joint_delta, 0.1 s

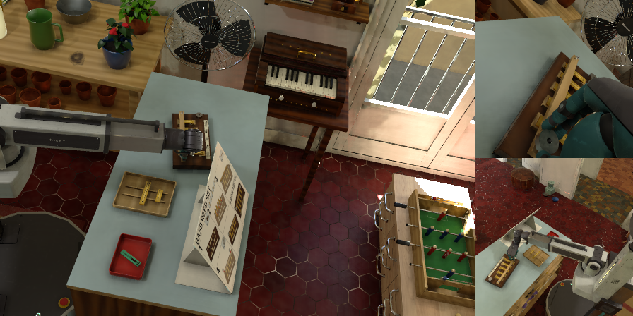R joints -1 84 155 37 -83 -92, 674 108 70, 0 0 -100, 3 100 0, 21, tips 15 28 122, 24 65 123, 6 65 123, -8 31 77, -18 32 69. Torso joints 693. Base. Camera 529 -1178 1584, 17 63 -75, 98 -10 14

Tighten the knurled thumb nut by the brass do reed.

R494495450474660713484t502516495i498490498m500493497r500499496l502499496 B500500500
